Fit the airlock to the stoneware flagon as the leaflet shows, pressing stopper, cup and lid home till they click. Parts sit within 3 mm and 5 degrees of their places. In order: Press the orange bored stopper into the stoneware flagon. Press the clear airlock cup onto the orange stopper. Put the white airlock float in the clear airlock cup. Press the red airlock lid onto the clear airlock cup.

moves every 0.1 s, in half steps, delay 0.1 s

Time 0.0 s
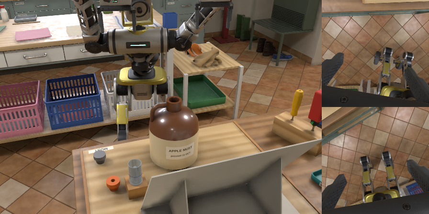C530 R458583533500600500400500497110e415554585 L548583541500600500400500497110e566561603

hold
B501500495
B505500483
B510500468
R497502497 L497502497 B515499454
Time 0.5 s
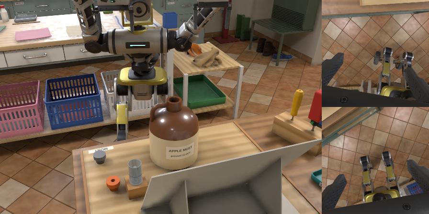C530 R454582532500600500400500500110e414554585 L545582538500600500400500500110e565561600

L497500497 B518499442
R497500500 B520499435
L499500498 B521499432
B521499433
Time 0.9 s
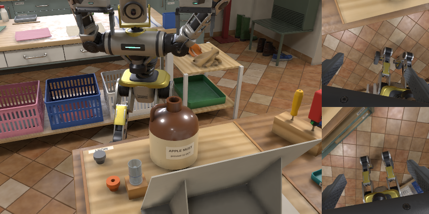C530 R435583528500600500402500518110e406554588 L526583517500600500402500519110e558561577

B519499439
B516499448
B512499461
B508500476
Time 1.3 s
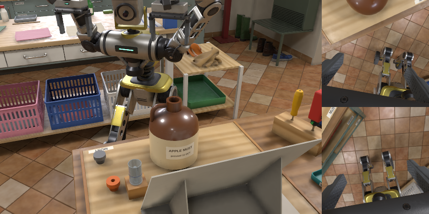C530 R417583528500600500407500536110e398554592 L504583500500600500407500536110e545561552

L503500503 B504500492
R503500500 L504500502 B507500508
R503500500 B518500524
L503502497 B532501539
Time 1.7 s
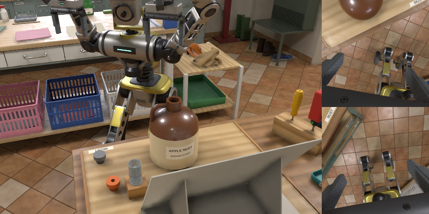C530 R415582526500600499407500536110e396554591 L502582498500600500407500537110e542561547

B543502552
R502500496 B551503561
B555503567
B557504569
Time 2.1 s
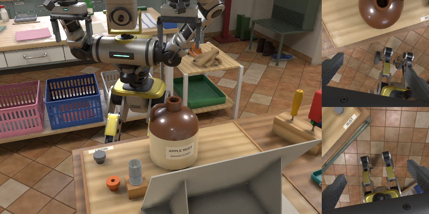C530 R425582499500600500402500520110e395554564 L515583486500600500402500520110e546561543

B555504568
R503500500 B551503563
R501500502 B544502554
B534501542
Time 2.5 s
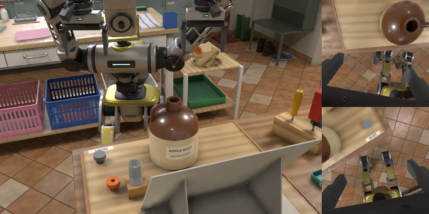C530 R442583470500600500400500500110e401554527 L533583476500600500400500500110e552561537

B522501528
R498498504 B510501513
R495498504 L497498503
hold
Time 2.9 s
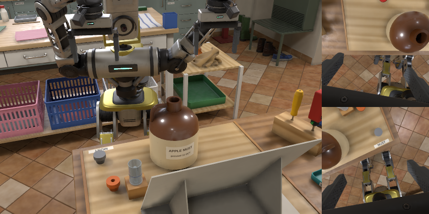C530 R450583461500600500400500493110e405554511 L541583473500600500400500493110e555561536

hold
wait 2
R500500500
hold
hold
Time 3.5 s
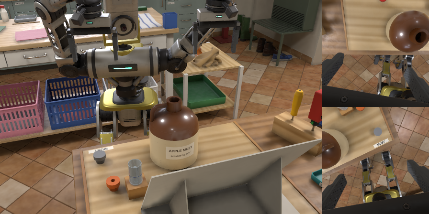C530 R449583461500600500400500493110e405554512 L540583474500600500400500493110e555561536

R501524489496496498460e480506489
R500550476492492497460e459514474
R501574462486486493460e442522463
R503588455481480490488e437526464
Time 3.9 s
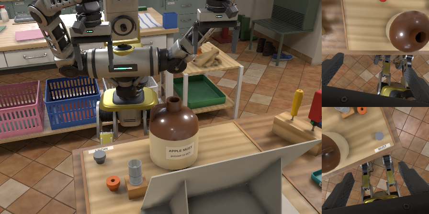C530 R449590458502600496401501489070e400555509 L540583473500600500400500493110e555561536

R503590452477478488500
R506588452475476487500
R506584455475474487500
R505580456474474488500
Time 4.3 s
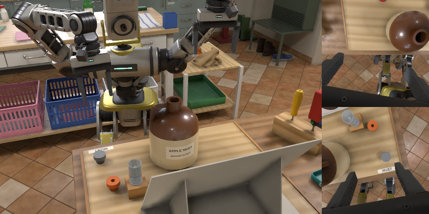C530 R450610447512597479405506471069e388561503 L540583474500600500400500493110e555561536

R506578458474474488500
R509576458475476487500e461540470
R509578458475476487500
R507580457474474488500
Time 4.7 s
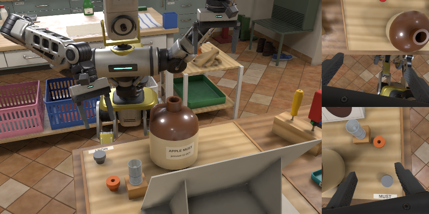C530 R452628438526590465413507452069e379569497 L540583473500600500400500493110e555561536

R509584455474476488500e473560463
R512588453477476488500
R513588451478478490500
R513584454482482492500e497566463
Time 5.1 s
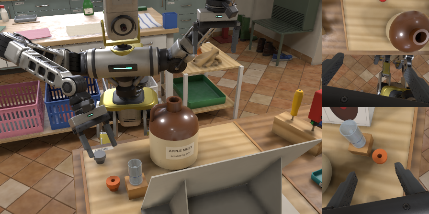C530 R454647428541580456424503435069e373581489 L540583473500600500400500493110e555561536

R517566464488490495500e505558466
R518544471495496497500e516536476
R512520484
hold
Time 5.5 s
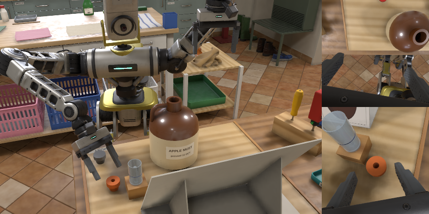C530 R458659421547575453429500429069e374592482 L540583473500600500400500493110e555561536

R499500498
hold
R502502499498500501496
R508512491
R512520484499502498492
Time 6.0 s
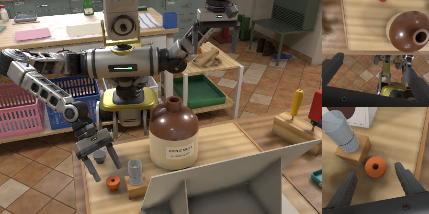C530 R458660420547575453429500429064e375593482 L540583473500600500400500493110e555561536

R514522483
R512518490
R506510495
R502504499
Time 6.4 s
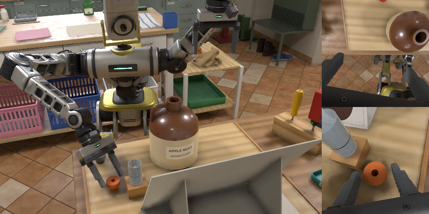C530 R461664417547574452429500430056e379596479 L540583473500600500400500493110e555561536

hold
R500498500498500501474
hold
R500500500
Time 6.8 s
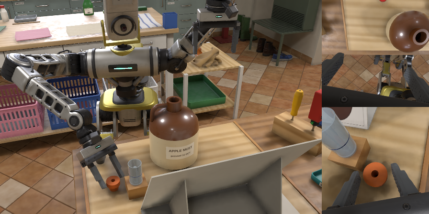C530 R461664417547574452429499430045e379596479 L540583473500600500400500493110e555561536

hold
hold
hold
R500478500
R501452502500498500500
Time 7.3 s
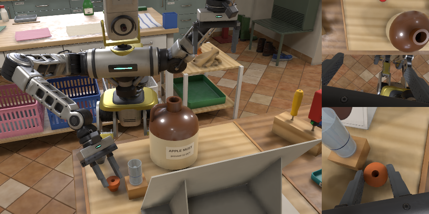C530 R461664417547574452429499430041e379596479 L540583473500600500400500493110e555561536

R508426506500496500500
R516412512500494500500
R524406522500494500500
R532406528500492500500e507464515
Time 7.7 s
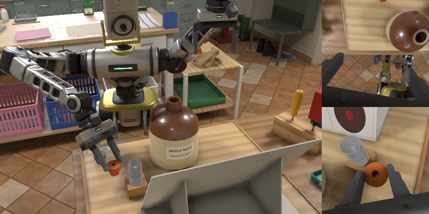C530 R463647419548574453431499428041e377591482 L540583473500600500400500493110e555561536

R540412534500490500500e517462514
R546416537502490499500
R551422543502490499500
R555426548500490500500
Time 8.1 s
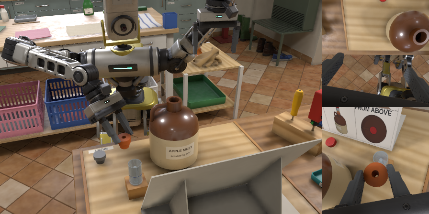C530 R473628426552574457436500423041e380583485 L540583473500600500400500493110e555561536

R559430550500490500500
R561434553500490500500
R564442556500490500500e544468514
R567446559500490500500e548468516
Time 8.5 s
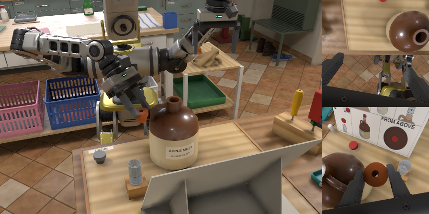C530 R486613438555574461442500418041e388577487 L540583473500600500400500493110e555561536

R570452559499490498500e553474515
R571462560500492500500e554478517
R568478557500494500500e553482515
R559494550499494498500e545486512
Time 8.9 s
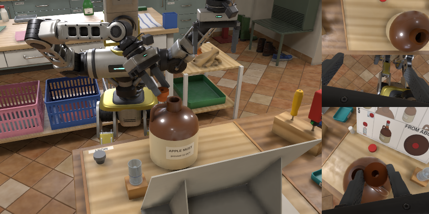C530 R502603451557574465448499415041e400571490 L540583473500600500400500493110e555561536

R537516531
R517530517500498500500
R507522508
R501508502
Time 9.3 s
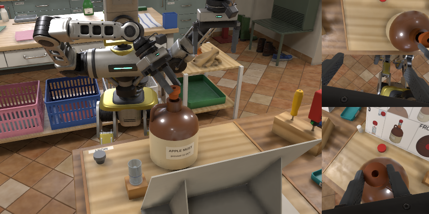C530 R509607457558574466450499413041e407569492 L540583473500600500400500493110e555561536

hold
hold
R499504498
R499510498
R500516500
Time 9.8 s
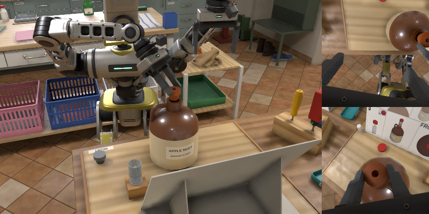C530 R509607457558574466450499413041e407569491 L540583473500600500400500493110e555561536

R500520500
R498522501
R500520500
R500520500
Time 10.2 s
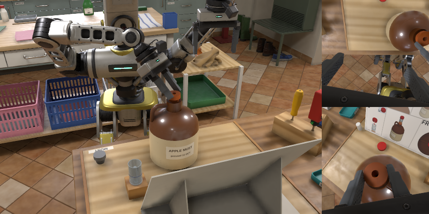C530 R509611457558574466450499413041e406570490 L540583473500600500400500493110e555561536

R498522501
R498528501
R498536501
R498536501
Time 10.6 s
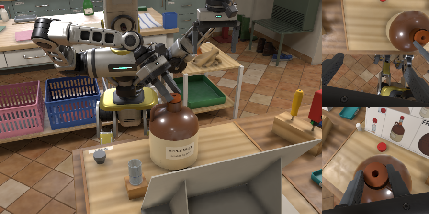C530 R509613457560572465450499413041e406570490 L540582474500600500400500493110e555561536

hold
hold
R499516498503500503500
R500502500500500500500
R500498500
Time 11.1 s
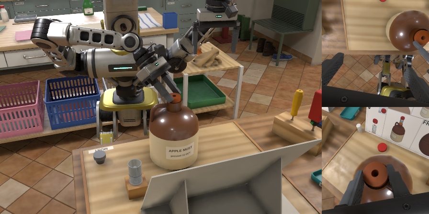C530 R509614457561571465450499413041e405571490 L540583474500600500400500493110e555561536

R500496500500500500513
R500494500
hold
hold
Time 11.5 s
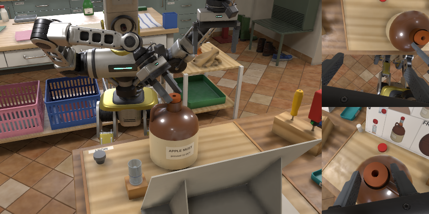C530 R509613457561571465450499413054e405571490 L540583473500600500400500493110e555561536

hold
hold
R490484504500500500512
R480468504500502500500
R476462484501506502500e485490510
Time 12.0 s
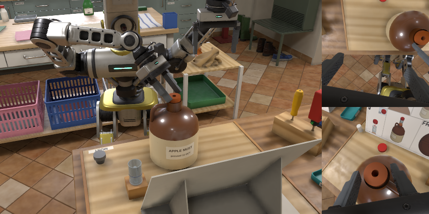C530 R508611457561571465450499413055e404570490 L540583473500600500400500493110e555561536

R475470456503510503500e494498502
R471486427504516505500e501510492
R464506410505522506500e505516485
R455530415507526505500e501516486
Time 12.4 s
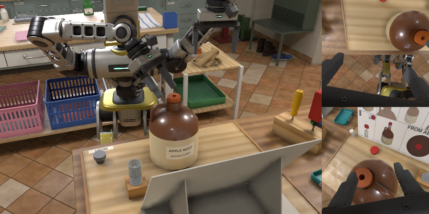C530 R502605448556573461443500418066e402570491 L540583474500600500400500493110e555561536

R446548425507528505500
R439562439505528506500
R440572452507528508500
R439580463507528508500
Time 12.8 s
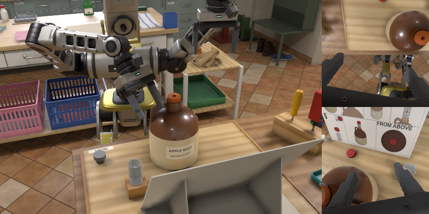C530 R490615432544577455428501431066e401573488 L540583473500600500400500493110e555561536

R440584470505526506500
R448582474504522505500e492508494
R459574474504518505500e499510493
R480558477503510503500e506516489
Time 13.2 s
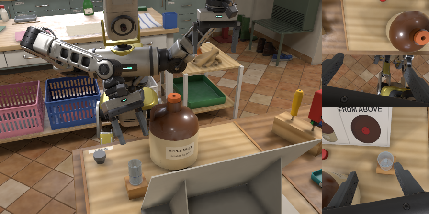C530 R477633424532581451416501446066e398576486 L540583473500600500400500493110e555561536

R497542481
R504522489
R503506497
R500500500
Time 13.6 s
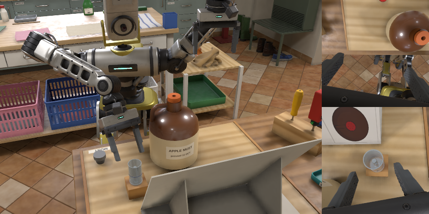C530 R475642421529582451413500450066e399579483 L540583473500600500400500493110e555561536

hold
R502502499500502500496
R506514492
R511530482500500500493
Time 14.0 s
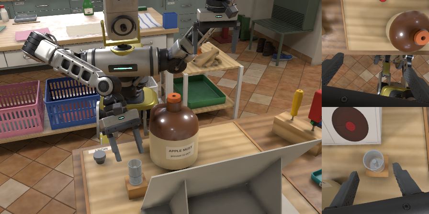C530 R475643420528582450413500451062e400579483 L540583473500600500400500493110e555561536

R512536477
R513536478
R511528482
R508520488
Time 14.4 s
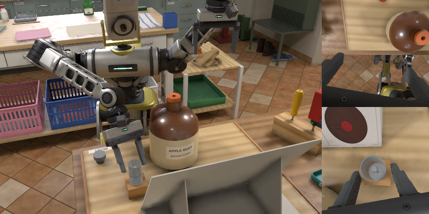C530 R478651416528582451413500450055e403585480 L540583473500600500400500493110e555561536

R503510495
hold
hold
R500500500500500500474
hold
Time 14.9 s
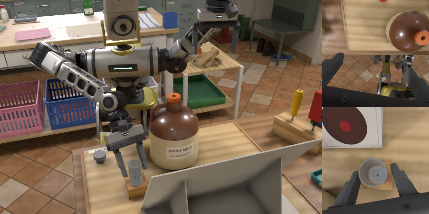C530 R478653414528582450413500450055e405587479 L540583473500600500400500493110e555561536

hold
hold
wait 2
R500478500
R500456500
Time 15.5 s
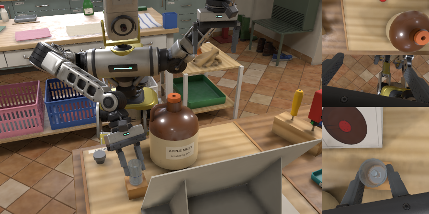C530 R479653414528582450413500450038e405587479 L540583473500600500400500493110e555561536

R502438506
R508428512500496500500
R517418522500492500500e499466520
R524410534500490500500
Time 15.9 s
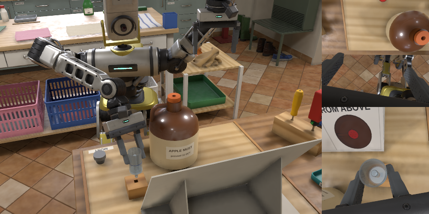C530 R479640416529582451414500449039e404583481 L540583473500600500400500493110e555561536

R530406543500488500500
R532408546500486500500
R533410548500484500500
R537412552500484500500
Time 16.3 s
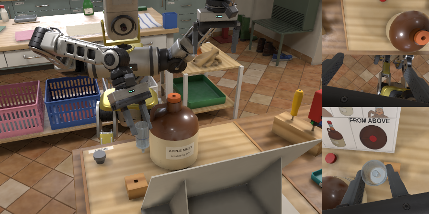C530 R486620424534582453419500442038e405575486 L540583473500600500400500493110e555561536

R539416557500484500500
R542422561500484500500
R546432566500484500500e532474531
R550442573500484500500
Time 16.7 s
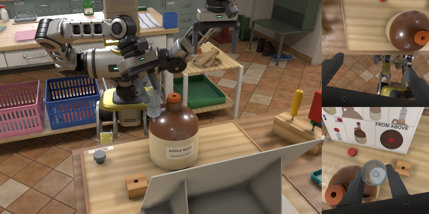C530 R494601437539582458427500432038e409570491 L540583473500600500400500493110e555561536

R553458576500488500500
R550478573500490500500
R536504554
R521522530500496500500
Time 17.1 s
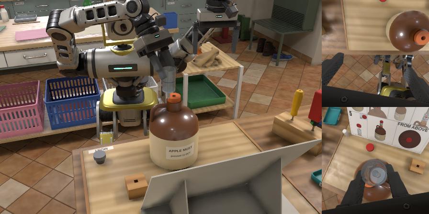C530 R506592453543582462434500425038e417565497 L540583473500600500400500493110e555561536

R508520512
R504512505502498499500
hold
hold
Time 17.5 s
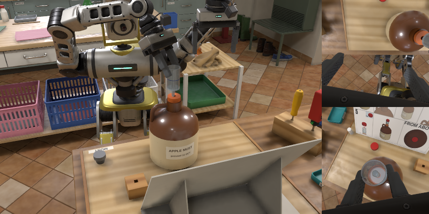C530 R508593457544581461435498424038e417565498 L540583473500600500400500493110e555561536

R505516503505500496500
R507518505
R501518502502500496500
R503518503
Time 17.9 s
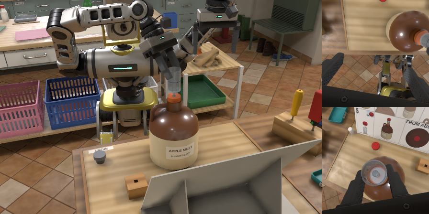C530 R509595457545581462435500424038e416565498 L540583473500600500400500493110e555561536

R503520503
R503520503
R503520503
R503520503
